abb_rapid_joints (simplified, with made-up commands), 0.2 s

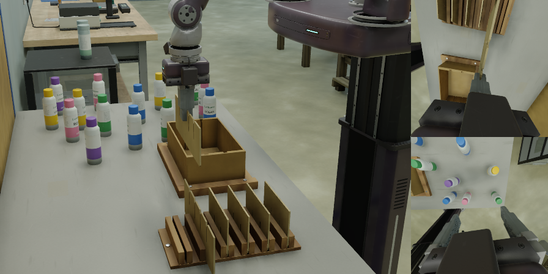R joints 60 15 39 96 0 31 -60, 239 -500 302, 0 0 -100, 0 -100 0, 94. L joints -12 48 15 88 -1 29 94, 489 97 223, 0 1 -100, 99 -16 0, 2. Torso joints 946. Base. Camera 906 1162 625, -37 -85 -37, -92 40 0
T_ROB_R: MoveAbsJ [60.2,14.5,38.7,95.7,-0.1,31.2,-60.1], v10, fine, tool0;
T_ROB_R: g_MoveTo 94.0;
T_ROB_L: MoveAbsJ [-12.2,48.1,14.7,88.3,-1.0,28.7,93.9], v10, fine, tool0;
T_ROB_L: g_MoveTo 1.7;
Set_torso [946.0];
Set_base [0.0,0.0,0.0];

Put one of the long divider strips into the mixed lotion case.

T_ROB_R: MoveAbsJ [60.2,14.5,38.7,95.7,0.0,31.2,-60.1], v10, fine, tool0;
T_ROB_L: MoveAbsJ [-18.8,46.3,15.8,90.5,-0.3,27.3,99.9], v300, fine, tool0;
T_ROB_L: g_MoveTo 0.0;
Set_base [-0.1,0.0,0.0];
